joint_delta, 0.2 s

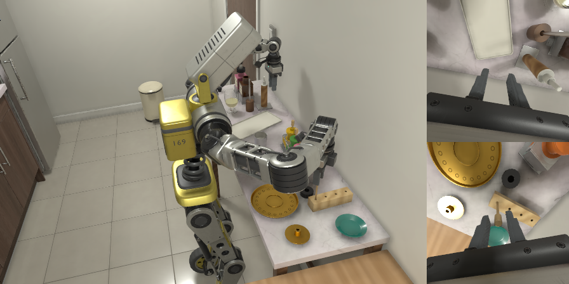R joints 126 63 -124 120 -77 81 -86, 374 -270 139, 0 1 -100, 69 72 1, 30. L joints 110 69 -101 97 98 -97 27, 429 381 171, -1 -1 -100, -1 100 -1, 34. Torso joints 463. Base. Camera -70 -1061 923, 10 81 -58, 98 -18 -8

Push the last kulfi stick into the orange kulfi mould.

R500500500500500500500470 B500500500
